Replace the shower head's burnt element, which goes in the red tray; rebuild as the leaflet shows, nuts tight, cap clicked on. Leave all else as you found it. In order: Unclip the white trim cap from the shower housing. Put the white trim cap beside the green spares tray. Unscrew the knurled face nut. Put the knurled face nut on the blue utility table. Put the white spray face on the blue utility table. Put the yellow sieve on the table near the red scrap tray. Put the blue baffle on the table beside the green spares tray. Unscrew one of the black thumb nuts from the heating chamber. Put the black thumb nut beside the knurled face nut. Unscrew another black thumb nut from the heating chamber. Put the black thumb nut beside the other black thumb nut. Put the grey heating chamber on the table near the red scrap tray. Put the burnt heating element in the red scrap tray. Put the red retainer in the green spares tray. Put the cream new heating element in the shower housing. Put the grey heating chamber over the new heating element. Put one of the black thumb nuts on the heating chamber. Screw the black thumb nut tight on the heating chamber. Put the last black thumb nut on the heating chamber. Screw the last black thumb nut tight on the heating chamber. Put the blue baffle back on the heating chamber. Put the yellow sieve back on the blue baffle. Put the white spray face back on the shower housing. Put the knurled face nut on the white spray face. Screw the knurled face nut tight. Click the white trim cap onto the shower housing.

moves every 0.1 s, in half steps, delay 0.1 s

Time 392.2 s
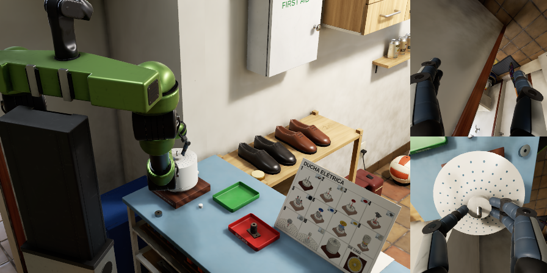C530 R468773690499600500417499444037t500473645i512527646m488528647e462738596 L289758729479588543463533413126t500575645i512426647m488426647e338727643

Rt500493500i500506500m500507500
Rt500491500i500507500m500507500
Rt500491500i500507500m500507500
Rt500493501i500504500m500506500
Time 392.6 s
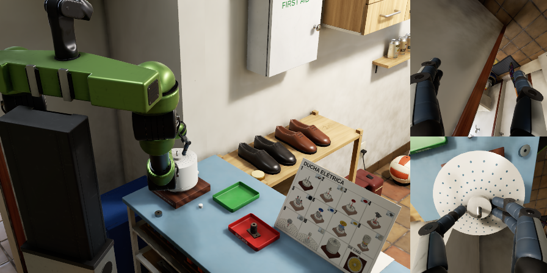C530 R468773690499600500417499444049t500467645i512533646m488533646e462738596 L289758729479588543463533413126t500575645i512426647m488426647e338727643

Rt500495501
R502490496t500497501m500502501
R502468496t500506500i500495500m500495500
R499438491t500514498i500490499m500488499
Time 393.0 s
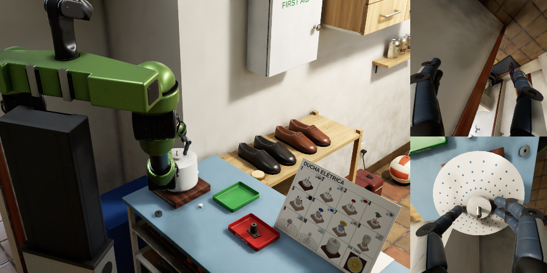C530 R468773690499600500417499444058t500462646i512536646m488537647e462738596 L289758729479588543463533413126t500575645i512426647m488426647e338727643

R494406483t500519496i500487498m500485497
R484410458t500498500i500502500m500501500
R468440426i500506501
R458488397t500495503i500501502m500502502
